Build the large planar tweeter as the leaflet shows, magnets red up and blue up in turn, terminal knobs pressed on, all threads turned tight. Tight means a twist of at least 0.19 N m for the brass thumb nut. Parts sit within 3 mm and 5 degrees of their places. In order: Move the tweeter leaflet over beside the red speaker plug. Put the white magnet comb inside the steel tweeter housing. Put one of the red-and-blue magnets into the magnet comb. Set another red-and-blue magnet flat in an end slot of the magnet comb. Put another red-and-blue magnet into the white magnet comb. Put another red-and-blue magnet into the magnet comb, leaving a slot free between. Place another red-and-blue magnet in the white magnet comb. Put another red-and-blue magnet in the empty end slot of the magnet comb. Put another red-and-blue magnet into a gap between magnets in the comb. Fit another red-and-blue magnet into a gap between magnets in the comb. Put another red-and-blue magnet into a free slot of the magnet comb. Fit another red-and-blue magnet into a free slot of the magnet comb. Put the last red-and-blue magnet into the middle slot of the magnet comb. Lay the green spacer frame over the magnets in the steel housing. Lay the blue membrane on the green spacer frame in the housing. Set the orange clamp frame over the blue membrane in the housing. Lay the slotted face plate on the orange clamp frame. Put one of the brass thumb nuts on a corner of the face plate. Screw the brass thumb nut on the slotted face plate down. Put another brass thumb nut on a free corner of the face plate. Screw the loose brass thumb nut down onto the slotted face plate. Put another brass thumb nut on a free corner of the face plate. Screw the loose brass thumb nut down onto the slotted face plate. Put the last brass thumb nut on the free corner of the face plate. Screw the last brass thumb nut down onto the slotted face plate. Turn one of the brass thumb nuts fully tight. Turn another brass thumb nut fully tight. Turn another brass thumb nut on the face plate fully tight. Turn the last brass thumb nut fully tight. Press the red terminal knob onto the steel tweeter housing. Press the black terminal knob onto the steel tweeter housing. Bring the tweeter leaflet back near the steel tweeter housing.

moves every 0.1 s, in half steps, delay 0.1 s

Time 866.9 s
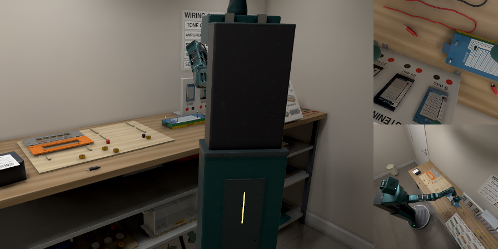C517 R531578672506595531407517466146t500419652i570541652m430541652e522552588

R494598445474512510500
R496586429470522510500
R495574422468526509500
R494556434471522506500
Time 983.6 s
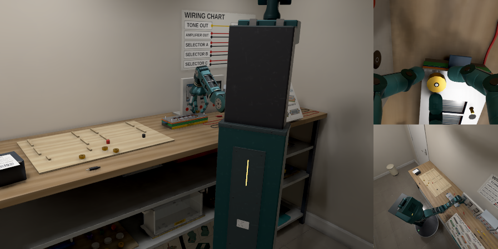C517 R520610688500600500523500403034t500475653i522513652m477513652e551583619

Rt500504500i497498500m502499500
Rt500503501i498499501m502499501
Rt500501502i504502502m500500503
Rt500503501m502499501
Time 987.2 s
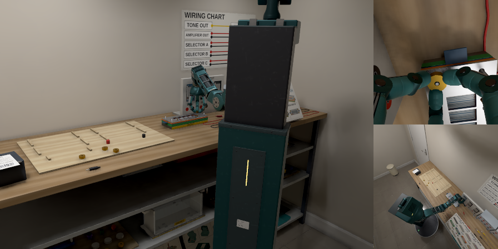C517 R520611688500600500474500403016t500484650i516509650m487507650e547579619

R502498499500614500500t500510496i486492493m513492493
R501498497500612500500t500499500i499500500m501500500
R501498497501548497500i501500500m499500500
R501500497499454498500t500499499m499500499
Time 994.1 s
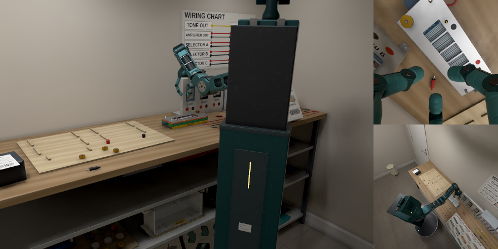C517 R496583668499600500451500413036t500474653i523513653m477513653e523562610

B471498566
B470498572
B468498575
B467498576
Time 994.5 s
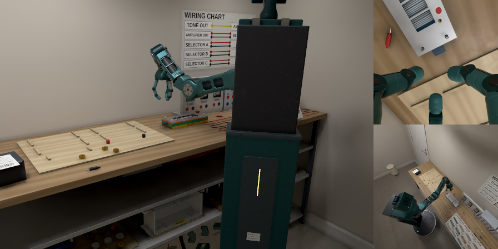C517 R467583637499600500470500405036t500474653i523513653m477513653e505562584

B466497578
B467497577
R500498498 B469498572
B471498566
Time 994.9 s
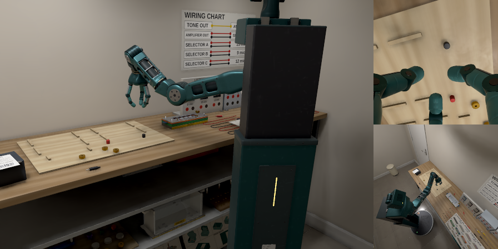C517 R442583595500600500493500400036t500474653i523513653m477513653e492562553

B473498561
B477498554
R501500502 B481499543
B486499533
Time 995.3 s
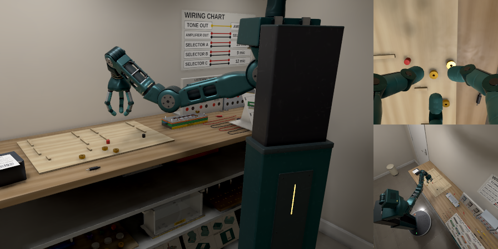C517 R431582560499600500511500401036t500474653i523513653m477513653e487561529

R502502507 B490499523
B495499512
R502500505
hold
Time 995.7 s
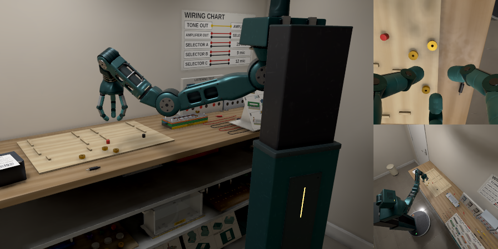C517 R429583549499600500517500401036t500474653i523513653m477513653e487562523

hold
hold
hold
R502520501 B500500500
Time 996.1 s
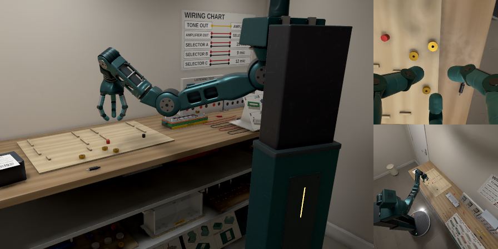C517 R429583549499600500517500401036t500474653i523513653m477513653e487562523

R502544505
R503566508500502500500
R505580509
R506588507
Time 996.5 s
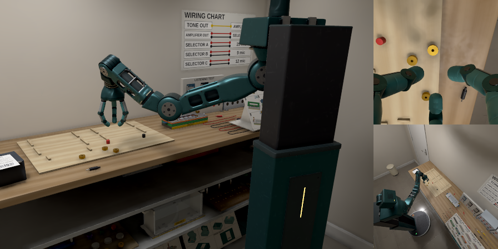C517 R430593550499600500516500401036t500474653i523513653m477513653e490570524

R504582506501502498500
R503564503
R502544501
R500522500
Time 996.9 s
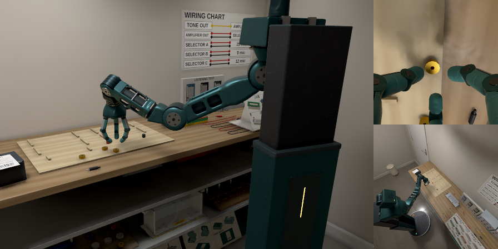C517 R430609551501600500515500401036t500474653i523513653m477513653e494576523

hold
hold
hold
hold
R497516503499500502500
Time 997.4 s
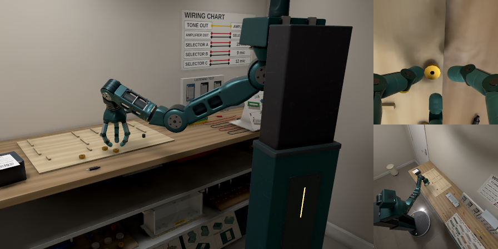C517 R430611551500600500515500401036t500474653i523513653m477513653e494577523

R491532505
R494538504
R497532501
R500520500
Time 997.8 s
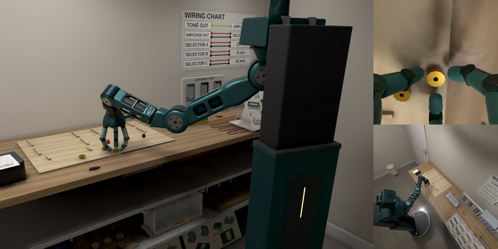C517 R429618552500600500515500401036t500474653i523513653m477513653e495578524

hold
hold
Rt500504500i497498500m503498500
Rt500509500i492495500m508495500
Rt500505499i497498499m504498499
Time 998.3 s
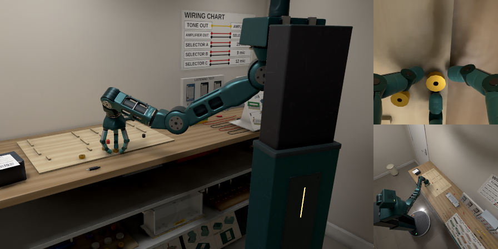C517 R429619552500600500515500401032t500476653i521512653m478512653e495578523

Rt500505498i493496497m507496497
Rt500509496i488493494m511494495
Rt500512495i485491493m514492493
hold
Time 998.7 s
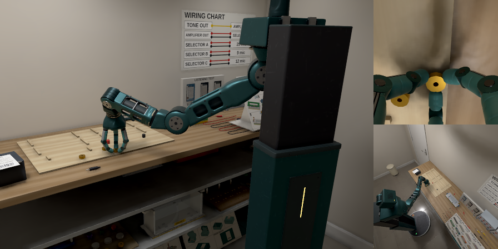C517 R429619552500600500515500401019t500482652i516509652m484509651e495578523

Rm512493494
hold
hold
R502474501
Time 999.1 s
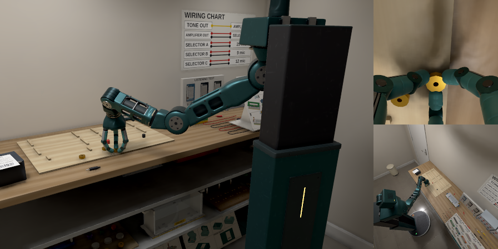C517 R429619552500600500515500401019t500482652i515509652m485509651e495578523

R505446504500498500500
R522432525500492500500
R545434548500488500500
R563452566498482499500
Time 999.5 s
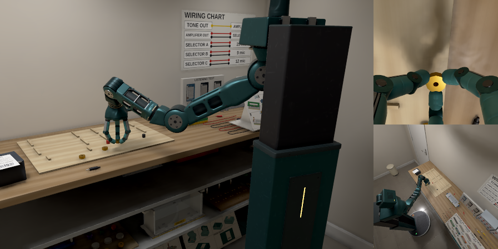C517 R434606557499600500520500402019t500482652i515509652m485509651e496578527

R573474577498478499500
R576488583500478500500
R577496583501478498500
R578500581501478498500
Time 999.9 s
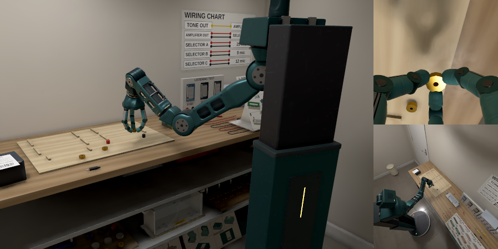C517 R450602575499600500536500407019t500482652i515509652m485509651e505586538

R576500581500478500500
R575500580500478500500
R571500578500480500500
R556500561500484500500
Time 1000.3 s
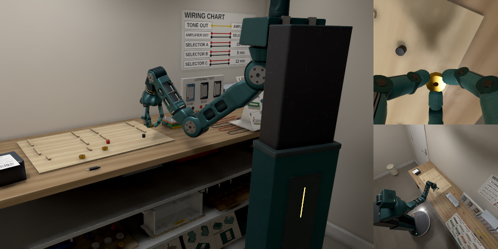C517 R467602592499600500551500414019t500483652i515509652m485509651e515590549

R539500541501490498500
R520500519501494498500
hold
hold
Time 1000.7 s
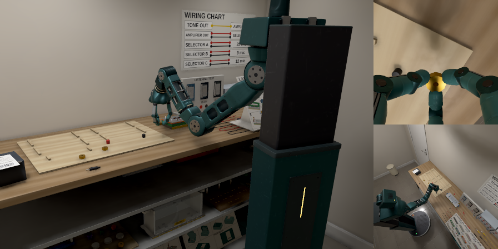C517 R472602598500600500556500417019t500482652i515509652m485509651e518590552

R500500500
hold
hold
R500500500e503496497
Re506494496
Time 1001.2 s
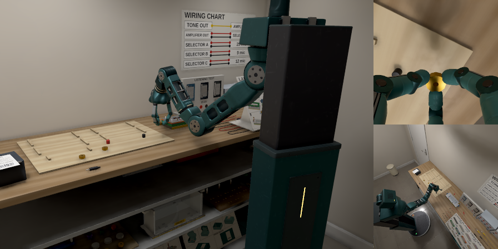C517 R472602598500600500555500417019t500482652i515509652m485509651e518590552

Re509492495
R500502500e509490493
Re512486492
Re513484490
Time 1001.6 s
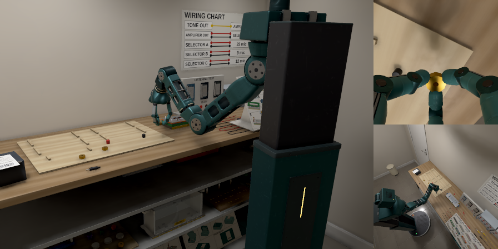C517 R472603598500600500555500417019t500482652i515509652m485509651e520587550

Re514482488
Re514480488
Re514478488
Re516478489
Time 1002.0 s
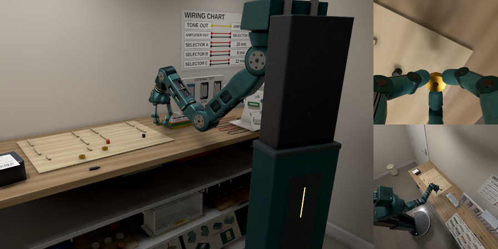C517 R472603598500600500555500417019t500482652i515509652m485509651e523583548

Re514476488
Re514476488
Re514474488
Rt500510496i487491493m511493495e514474488
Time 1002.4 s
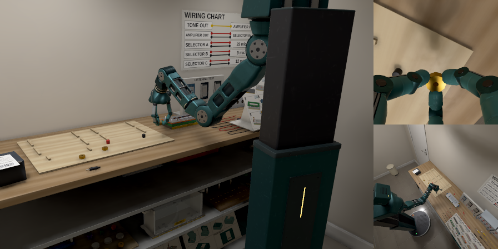C517 R472603598500600500555500417019t500482652i515509652m485509651e525577546

Re513472490
Re513472490
Re513470490
Re512470492
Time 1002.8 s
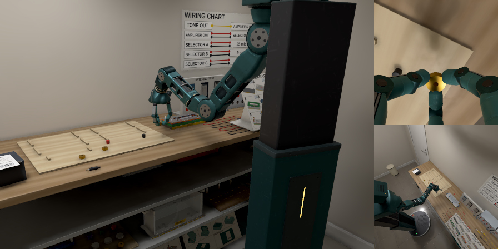C517 R472603598500600500555500417019t500482652i515509652m485509652e528571544

Re509476493
R500498500e507482494
Re506488496
Ri487491493m511493494
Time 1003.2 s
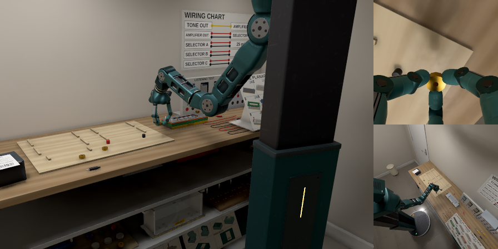C517 R472603598500600500555500417019t500482652i515509652m485509652e529566543

Ri487491493m511493494
Ri487491493m511493494
Ri487491492m511492494
Ri487491492m511492494
Ri487491493m511492494
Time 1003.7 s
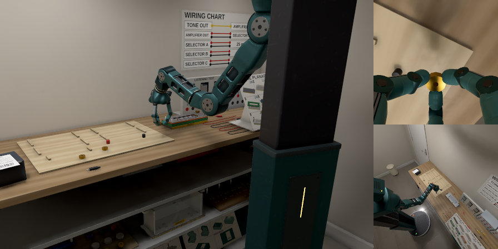C517 R472603598500600500555500417019t500482652i515509652m485509652e529566543

Ri487491493m511492494
Ri487491493m511492494 B503500496
Ri487491493m511492494 B512500484
Ri487491493m511492494 B524499468
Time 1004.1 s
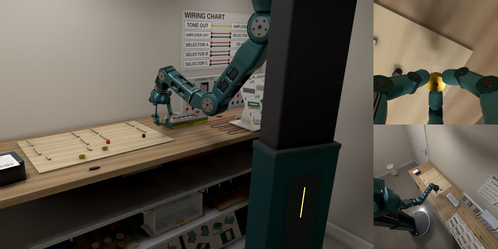C517 R473602599500600500555500416019t500482652i515509652m485509652e530566545

R501502509i487491493m511492494 B536499453
Ri487491493m511492494 B545498443
R501504509i487491493m511492494 B551497435
Ri487491493m511492494 B552497432
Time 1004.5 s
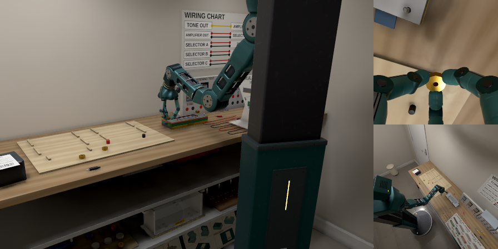C517 R485602630500600500541500409019t500482652i515509652m485509652e534566570

R504498499i487491493m511492494 B550497436
Ri487491493m511492494 B545498442
Ri487491493m511492494 B537498452
R498498496i487491493m511492494 B526499465
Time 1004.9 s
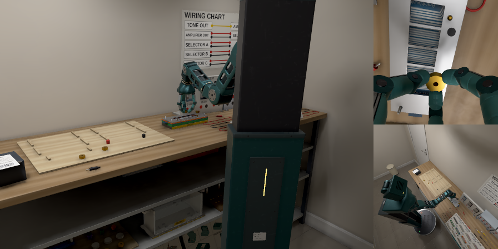C517 R508603664500600500524500403019t500482652i515509652m485509652e544566595

Ri487491493m511492494 B514499483
R496496492i487491493m511492494 B504500490
R496494490502500500500i487491493m511492494 B499500480
Ri487491493m511492494 B499500465
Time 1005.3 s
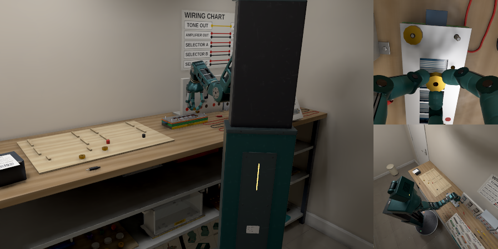C517 R515603673500600500518500402019t500482652i515509652m485509652e547566599

R504500502i488491493m511492494 B500500458
Ri488491493m511492494 B500500466
Ri488491493m511492494 B500500484
R496498498i488491493m511492494
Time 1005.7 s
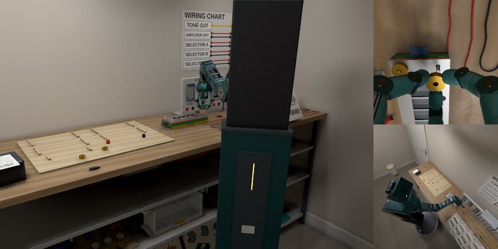C517 R531603677499600500507500400019t500482652i515509652m485509652e553566601

Ri488490493m511492494
Ri488490493m511492494
Ri488490493m511492494
Ri488490493m511492494
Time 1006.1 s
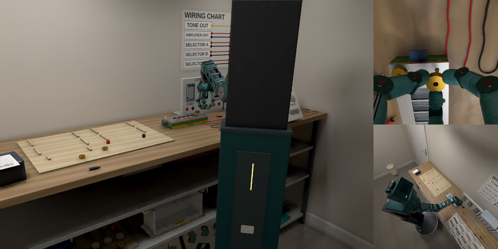C517 R529602677500600500507500400019t500482652i515509652m485509652e553566600

Ri488490493m511492494
Ri488490493m511492494
Ri488490493m511492494
Ri488490493m511492494
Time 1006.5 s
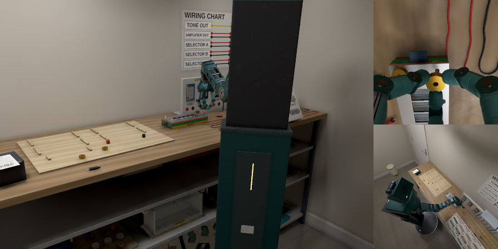C517 R530602677500600500508500400019t500482652i515509652m485509652e553566600

R500500500i488490493m511492494
R498508496i488490493m511492494
R495514492i488490493m511492494
R495518492i488490493m511492494
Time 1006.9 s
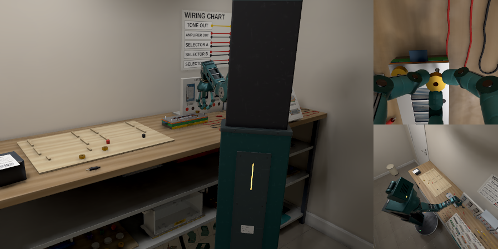C517 R529604676500600500508500400019t500482652i515509652m485509652e553567599

R496516496i488490493m511491494
R498510498i488490493m511491494
Ri488490493m511491494
Ri488490493m510491494
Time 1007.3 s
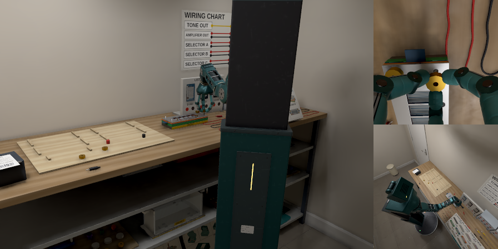C517 R529606675500600500508500400019t500482652i515509652m485509652e553567599

Ri488490493m510491494
R500500500i488490493m510491494
R500504500i488490493m510491494
R500510500i488490493m510491494
R502512500i488490493m510491494
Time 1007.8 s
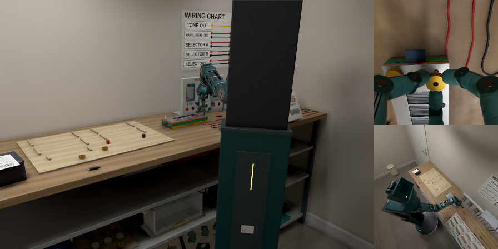C517 R529607676500600500508500400019t500482652i515509652m485509652e553568598

R502510500i488490493m510491494
R500510498i488490493m510491494
R500510498i488490493m510491494
R500506500i488490493m510491494
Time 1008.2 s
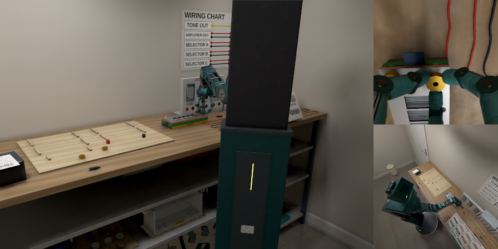C517 R529610675500600500507500400019t500482652i515509652m485509652e553568598

Rt500511495i488490493m510491494
Ri488490493m510491494
Ri488490493m510491494
R500502500500512498500t500514493i484488490m514489491
R500502500500550498500t500517491i481486487m518487488
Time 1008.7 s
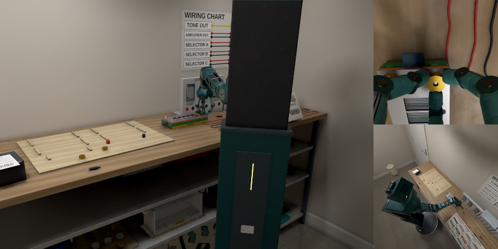C517 R529610675500600500506500400018t500482652i515509652m485509651e553568598

R500504498500584500500i480485487m519486488
R500504498500596500500t500518490i478484485m520486487
R500504498500598500500t500519489i477484484m521485486
R500504498498598500500i477484484m521485486
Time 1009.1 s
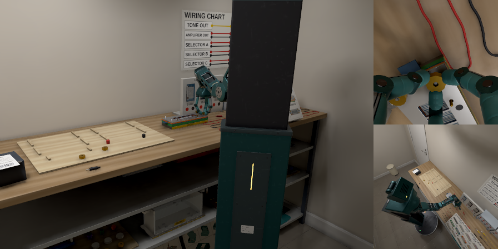C517 R529610676500600500448500414017t500483652i515509651m485508651e547563602

R500502498498598498500t500520489i476483483m522485485
R500502498498600498500t500522488i475482482m524484483
R500502498498600498500t500515493i483488489m516489490
R500502498500598500500t500503498i496497498m504497498
